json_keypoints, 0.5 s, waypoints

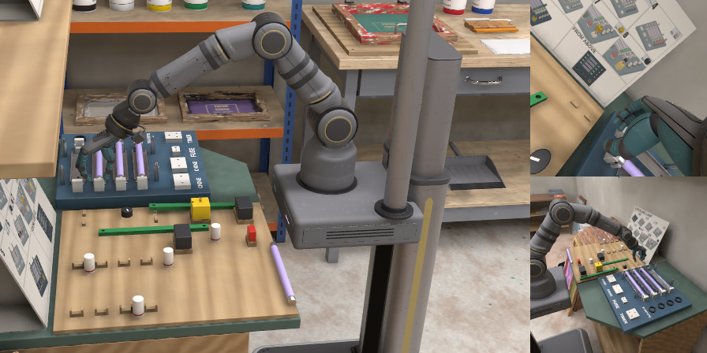R 607 15 88, 0 0 -100, 100 0 0, 25, tips 13 21 104, 18 58 105, 3 58 105. Base. Camera 558 1709 969, -18 -87 -46, -98 17 5
{"arm": {"points": [607.4, 15.2, 208.0, 584.7, 14.9, 88.0, 629.8, 15.0, 87.9], "thumb": [12.8, 20.6, 103.8], "index": [18.0, 58.5, 105.1], "middle": [3.0, 58.1, 105.0]}, "base": [0.0, 0.0, 0.000]}

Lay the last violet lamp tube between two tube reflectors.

{"arm": {"points": [512.1, 200.8, 207.9, 489.1, 200.7, 87.9, 535.2, 200.8, 87.9], "thumb": [12.8, 19.6, 104.8], "index": [18.1, 58.0, 105.1], "middle": [3.0, 58.2, 105.0]}, "base": [0.0, 0.1, 0.000]}
